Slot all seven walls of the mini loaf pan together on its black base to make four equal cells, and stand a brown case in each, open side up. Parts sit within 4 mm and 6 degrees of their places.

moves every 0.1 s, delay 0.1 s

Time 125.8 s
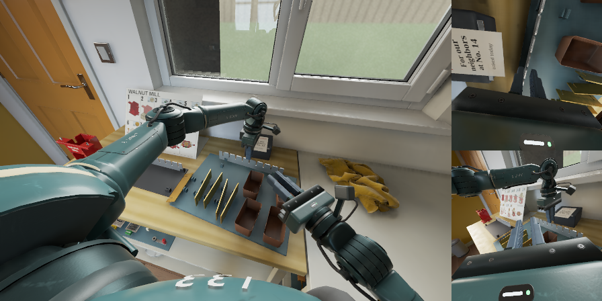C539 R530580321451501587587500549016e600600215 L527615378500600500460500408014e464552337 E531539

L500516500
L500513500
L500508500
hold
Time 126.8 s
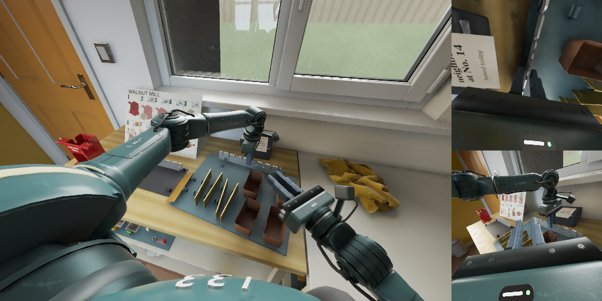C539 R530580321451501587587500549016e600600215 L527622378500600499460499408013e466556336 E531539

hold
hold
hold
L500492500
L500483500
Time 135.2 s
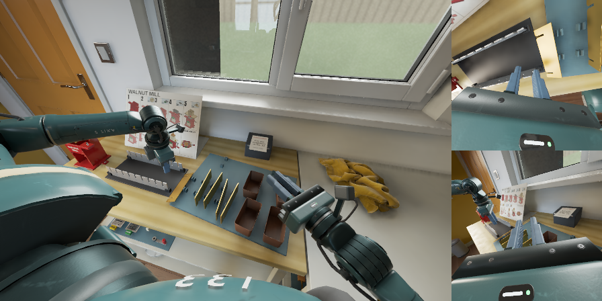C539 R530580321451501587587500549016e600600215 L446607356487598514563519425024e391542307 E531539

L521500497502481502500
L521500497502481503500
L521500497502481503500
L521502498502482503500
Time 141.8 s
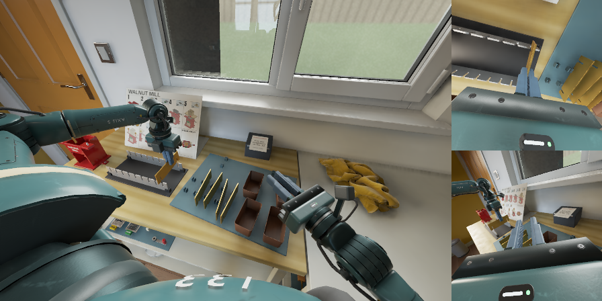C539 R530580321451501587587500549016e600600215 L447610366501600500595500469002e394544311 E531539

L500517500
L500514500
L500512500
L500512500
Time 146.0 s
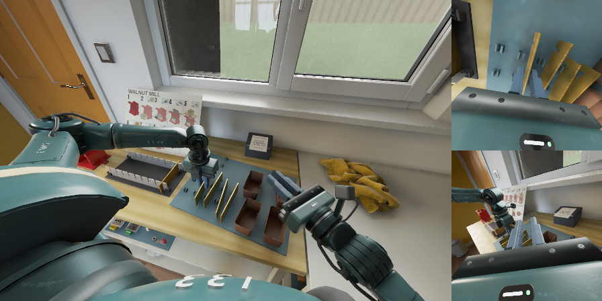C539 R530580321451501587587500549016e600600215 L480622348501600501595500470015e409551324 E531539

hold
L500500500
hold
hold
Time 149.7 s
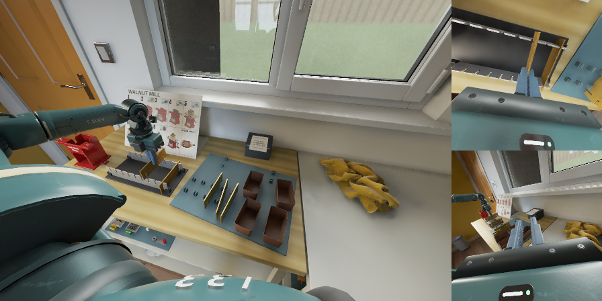C539 R600566284451501587587500549016e620542165 L431610367500600500595500469002e389541305 E531539

L500516500
L500514500
L500512500
L500512500
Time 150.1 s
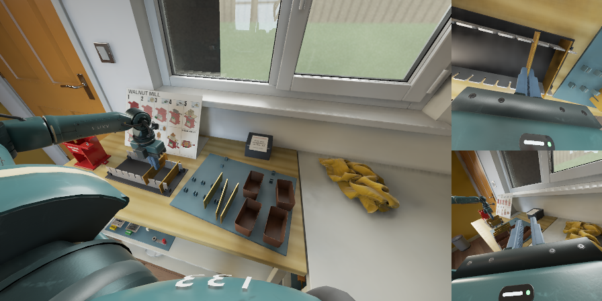C539 R600566284451501587587500549016e620542165 L431617367501600500595500469002e390542306 E531539

L500512500
L500511500
L500506500
hold
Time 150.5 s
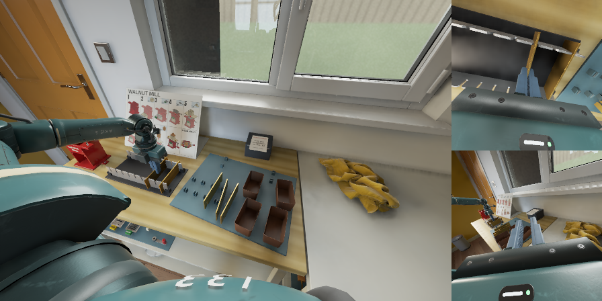C539 R600566284451501587587500549016e620542165 L431623367501600500595500469002e391543307 E531539

hold
L500500500500500500513
hold
hold
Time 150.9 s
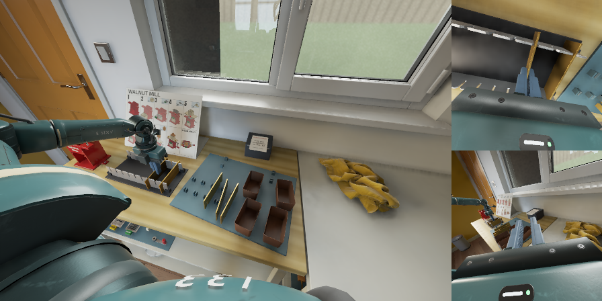C539 R600566284451501587587500549016e620542165 L431623367501600500595500469007e391543307 E531539

hold
hold
hold
L500489500
L501478500
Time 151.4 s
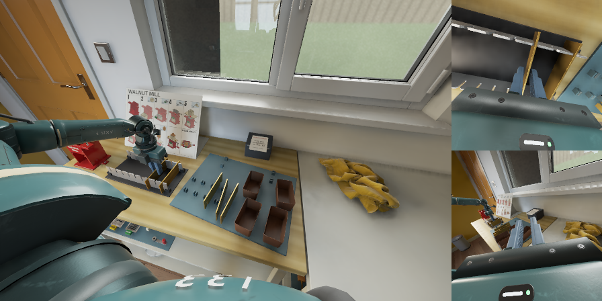C539 R600566283451501587587500549016e620542165 L431623367500600500595500469015e391543307 E531539

L505466498
L513461495
L529472490500501500500
L544489484499502500500
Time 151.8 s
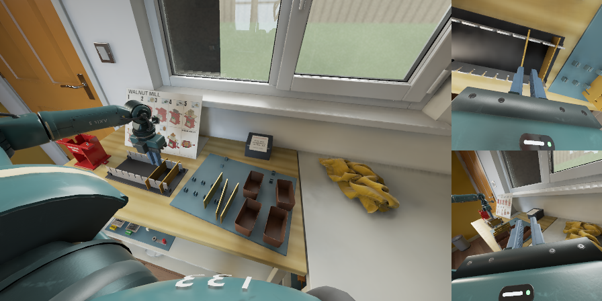C539 R600566284451501587587500549016e620542165 L435608365501600501595500469015e389541305 E531539

L551498481499503500500
L552500481500503500500
L553500480500503500500e519505523
L553500480500503500500e522504524
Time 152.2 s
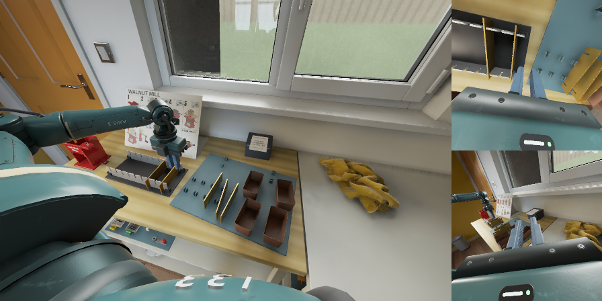C539 R600566284451501587587500549016e620542165 L457607357500600500594500465015e394544311 E531539

R500500500 L552500481500503499500e526503525
L551501481e530507525
L549502482499502500500e531508524
L544506483499503500500e533507522
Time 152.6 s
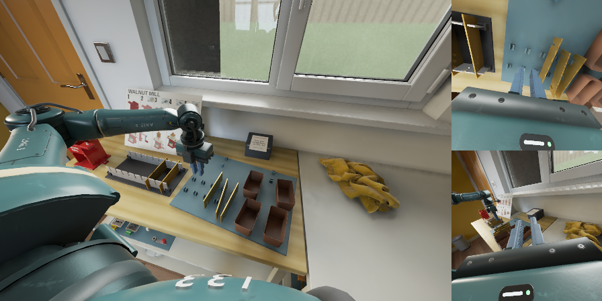C539 R600566284451501587587500549016e620542165 L479606348500600501592500462015e406545322 E531539

L530511489
L514516495
L504512498
hold
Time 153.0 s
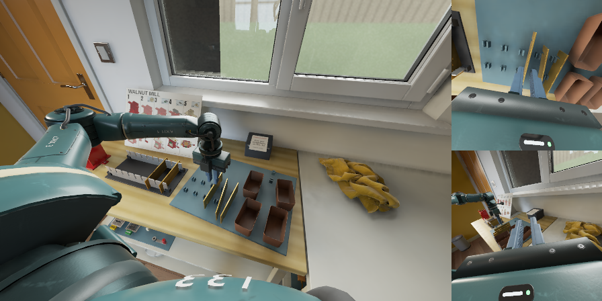C539 R600566284451501587587500549016e620542165 L490612344500600500591500460015e416548329 E531539

hold
hold
L499506500
L499513500
L499516500
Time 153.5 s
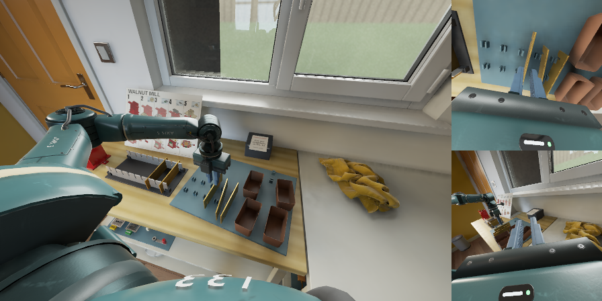C539 R600566284451501587587500549016e620542165 L490613344501600500591499460015e416549329 E531539

L500516500
L500515500
L500513500
hold
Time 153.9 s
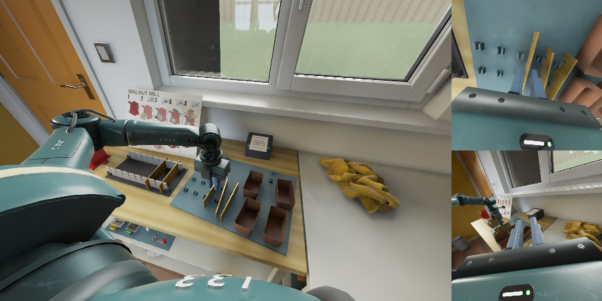C539 R600566283451501587587500549016e620542165 L490620344500600500591500460015e417551329 E531539

L500502500
L500500500
L500500500501500500486
hold
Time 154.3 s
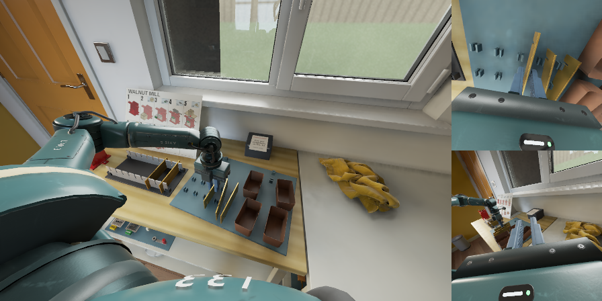C539 R600566283451501587587500549016e620542165 L490622344501600500591500460015e417552329 E531539

hold
hold
hold
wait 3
L500492500
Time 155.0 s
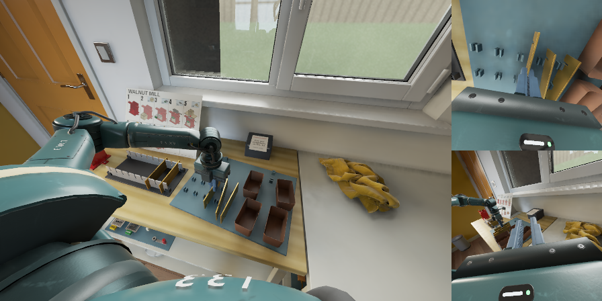C539 R600566283451501587587500549016e620542165 L490622344501600501591500460002e417552329 E531539

L500484500
L500476500
L500470500
L498460501
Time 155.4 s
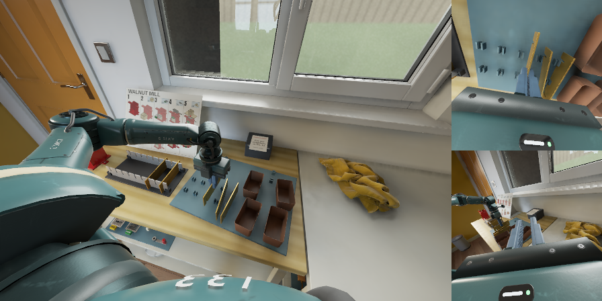C539 R600566283451501587587500549016e620542165 L490616344501600501591500460002e416550328 E531539

L493456503
L478466509499499500500
L462481514
L453492517500498500500
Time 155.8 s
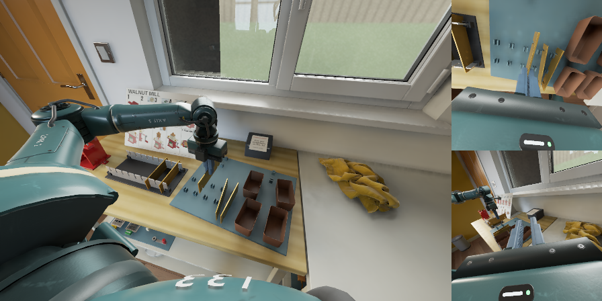C539 R600566284451500587587500549016e620542165 L486599346501600501592500460002e411545326 E531539

L451499518
L450502518500498500500
L450502518500498500500
L450502518500498500500
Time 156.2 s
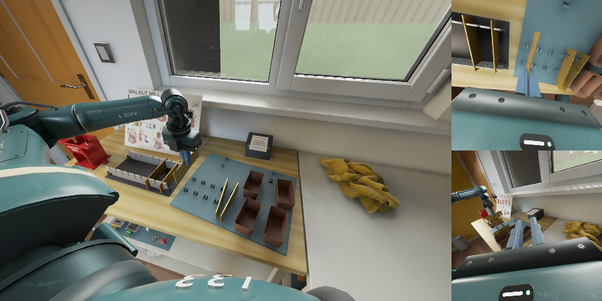C539 R600566283451501587587500549016e620542165 L465597354501600500593499462002e398543316 E531539

L450502518501498501500
L450502519501498501500
L450501519500498500500
L450501519500498500500
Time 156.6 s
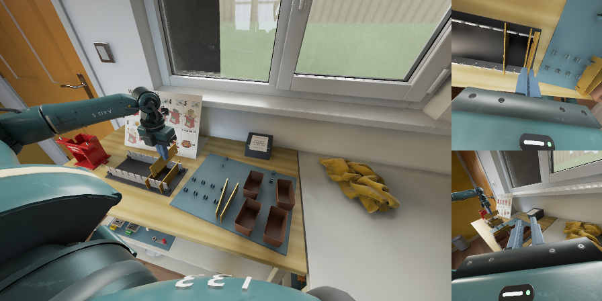C539 R600566283451501587587500549016e620542165 L443598362501600501594499465002e390541306 E531539

L451503518501498501500
L455509516501498501500
L462515513500498500500
L477518508
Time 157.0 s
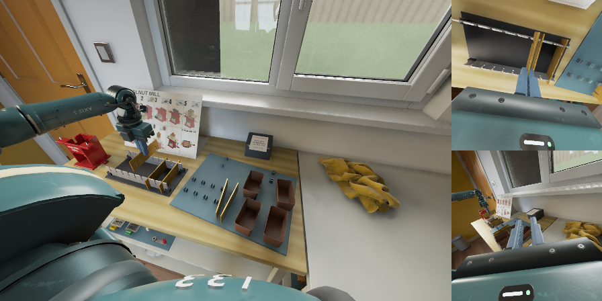C539 R600566283451501587587500549016e620542165 L422600370501600501595499468002e387540302 E531539

L491518503
L500511501
L501504500
hold
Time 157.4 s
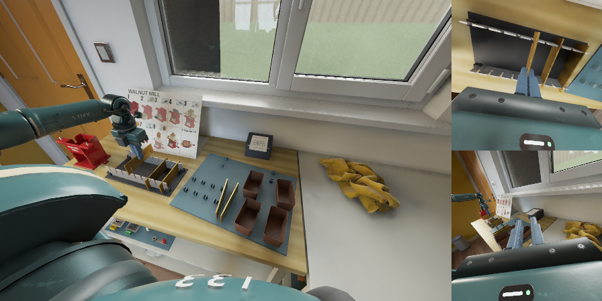C539 R600566283451501587587500549016e620542165 L416607372501600500595499469002e387540302 E531539

hold
L500506500
L500513500
L500518500
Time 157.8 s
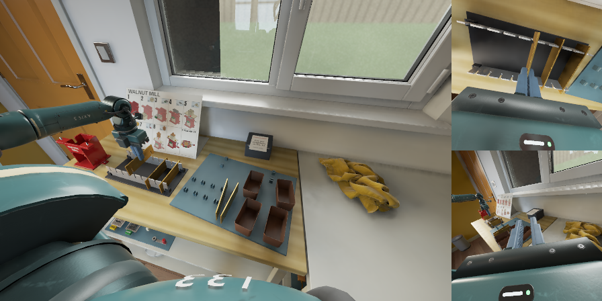C539 R600566284451501587587500549016e620542165 L417609372501600501595499469002e387540302 E531539

L499519500
L500516500
L500513500
L500512499
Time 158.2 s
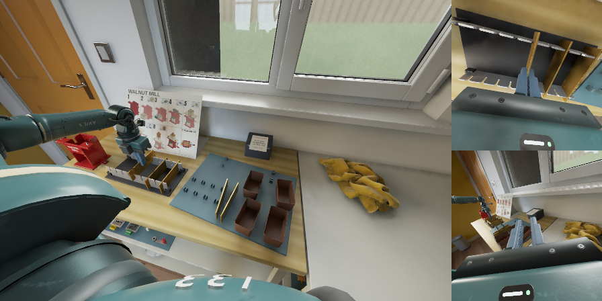C539 R600566283451501587587500549016e620542165 L417617372501600501595499469002e388541303 E531539

L500512500
L500512500
L500511500
hold
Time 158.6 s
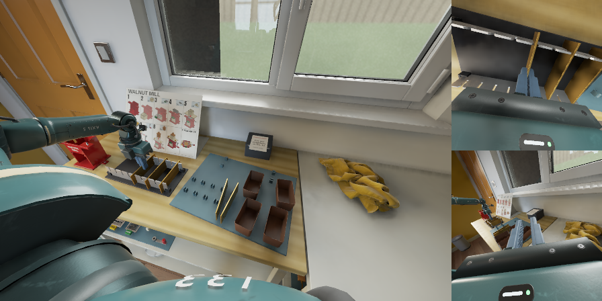C539 R600566283451501587587500549016e620542165 L417622372501600501595499469002e389542304 E531539

hold
L500501500500500500513
hold
hold
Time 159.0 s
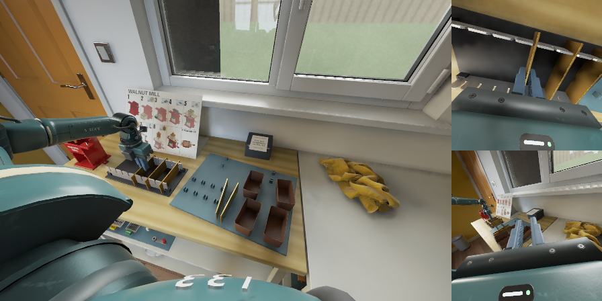C539 R600566283451501587587500549016e620542165 L417623372501600500595499469012e389542305 E531539

hold
hold
hold
L500491500
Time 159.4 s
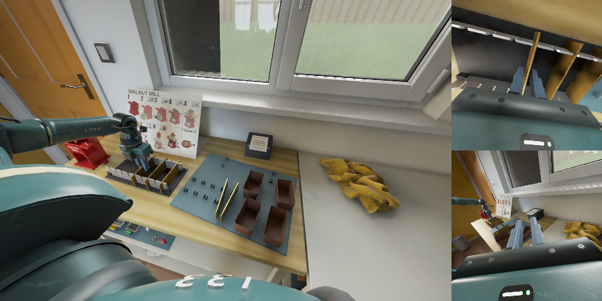C539 R600566284451501587587500549016e620542165 L417623372501600501595499469015e389542305 E531539

L500480500
L502468499
L507462497
L523471490
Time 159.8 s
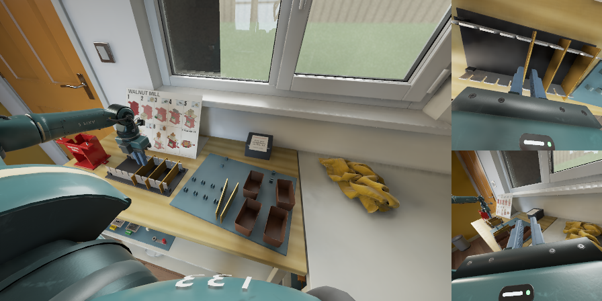C539 R600566284451501587587500549016e620542165 L417613371501600501595499469015e388541303 E531539

L538485483500499500500
L546494480
L547499479499499500500
L548501479499499500500
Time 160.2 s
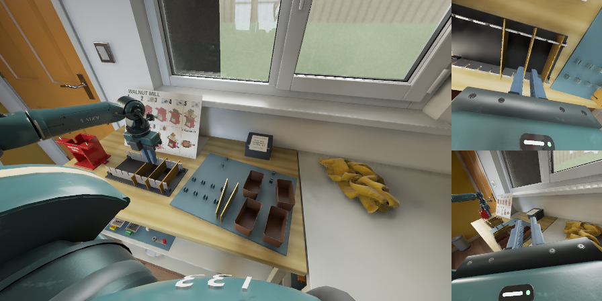C539 R600566284451501587587500549016e620542165 L433606364501600501595500470015e388540302 E531539

L548501479500498500500
L547500479
L547500479499499499500
L547500479
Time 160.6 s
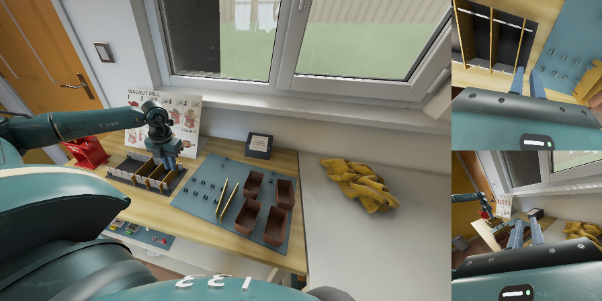C539 R600566284451501587587500549016e620542165 L453606355500600501596500472015e392542308 E531539

L547500479499499500500e520507523
L548500479
L548500480500499500500
L547501479
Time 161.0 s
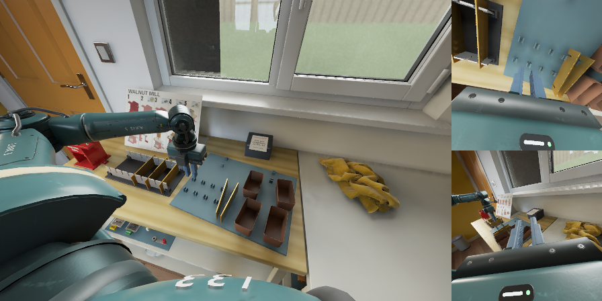C539 R600566284451501587587500549016e620542165 L474606346500600501596500473015e401546318 E531539

L546501479500498500500
L544503480
L539506483
L525512489
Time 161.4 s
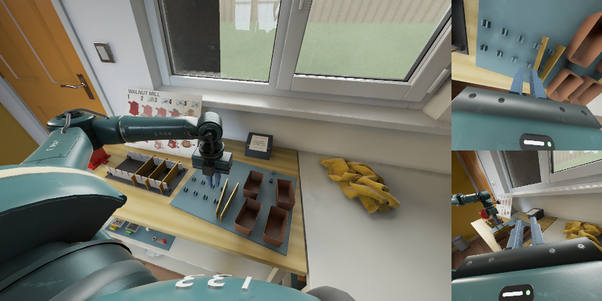C539 R600566284451501587587500549016e620542165 L493607337500600501597500475015e416551328 E531539

L511515495
L502511499
hold
L500500500
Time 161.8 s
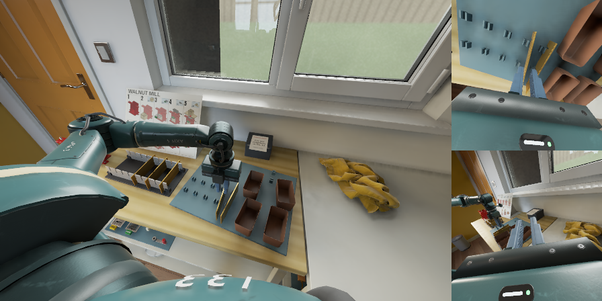C539 R600566283451501587587500549016e620542165 L498612335500600501597500475015e422555331 E531539

hold
L500501500
L499506500
L499512500
L499516500
L500516500
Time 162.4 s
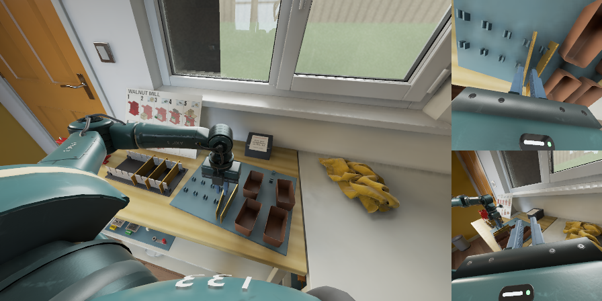C539 R600566283451501587587500549016e620542165 L498615335500600501597500475015e422556330 E531539

L500515500
L500513500
L500508500
hold
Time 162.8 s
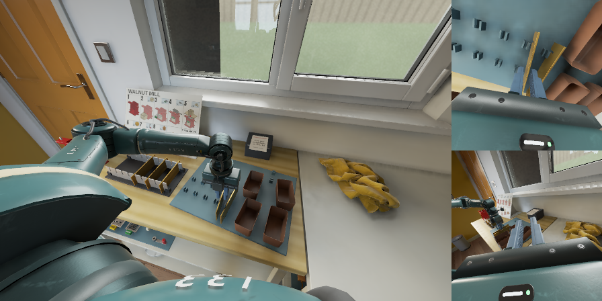C539 R600566283451501587587500549016e620542165 L498621335500600500597500475015e422558330 E531539

hold
L499500500500500500486
Le499495501
L500500500
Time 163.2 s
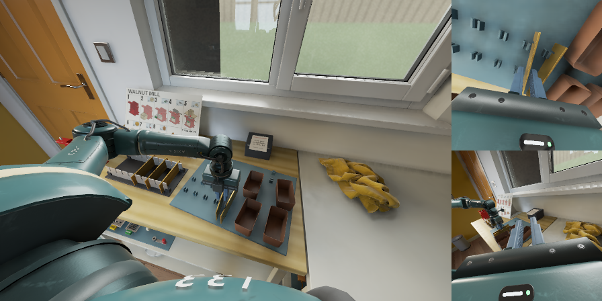C539 R600566283451501587587500549016e620542165 L498622335500600501597500475013e422558330 E531539

hold
hold
hold
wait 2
L500491500
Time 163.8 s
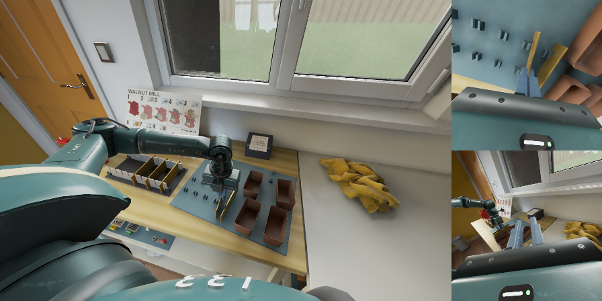C539 R600566284451501587587500549016e620542165 L498622335500600501597500475002e422557330 E531539

L500482500
L500475500
L500469500
L498460502
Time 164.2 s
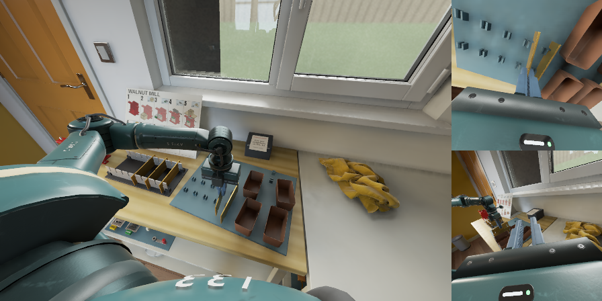C539 R600566283451501587587500549016e620542165 L498613335500600501597500475002e422555331 E531539

L492455504
L476466510
L460482517
L451494521499501500500
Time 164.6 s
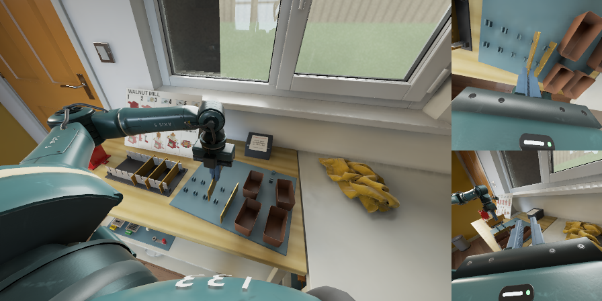C539 R600566284451500587587500549016e620542165 L490598338500600501597500475002e417549329 E531539

L450499521
L450501521500501500500
L450502521
L450502521501501500500
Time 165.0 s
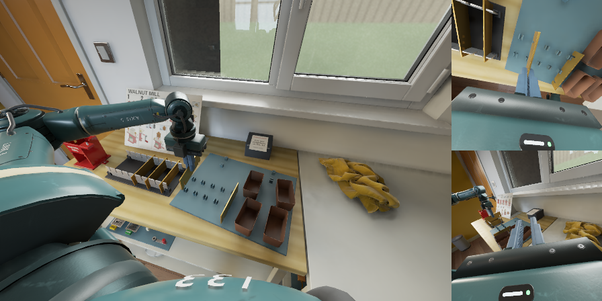C539 R600566283451501587587500549016e620542165 L469597347501600500596499473002e401545318 E531539

L450501522
L450501522500501500500
L450501521
L449501521500501501500
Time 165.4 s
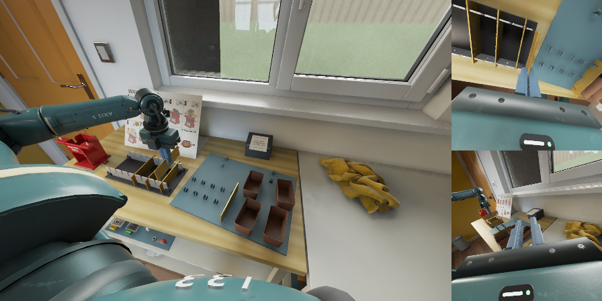C539 R600566283451501587587500549016e620542165 L447598357501600500596499472002e391541307 E531539

L449501521
L450501521501501500500
L450501521501501500500
L450501522
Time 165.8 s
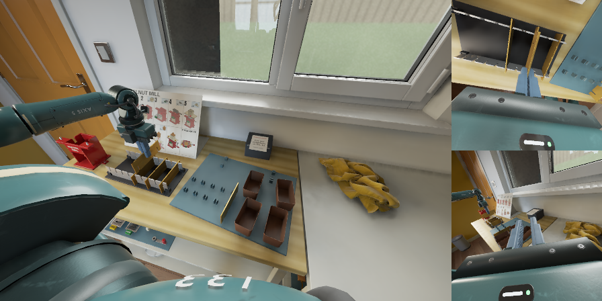C539 R600566283451501587587500549016e620542165 L426599366502600500596499471002e387539301 E531539

L451502521500501501500
L455508519500502501500
L462514516
L477519510
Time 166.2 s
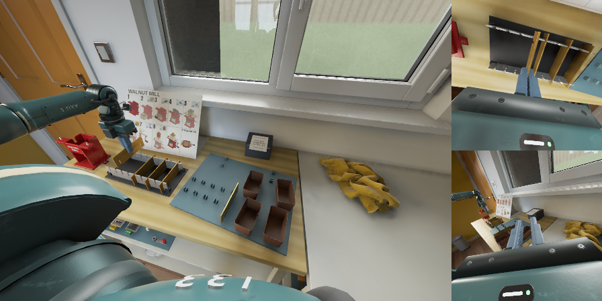C539 R600566283451501587587500549016e620542165 L406601374502600500595498469002e387539301 E531539

L491520504
L499512501
hold
hold
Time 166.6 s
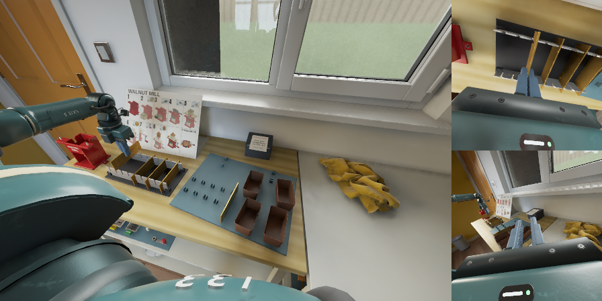C539 R600566283451501587587500549016e620542165 L401607376501600500595499469002e388540302 E531539

hold
L501507500
L501514500
L501518499
L500518500
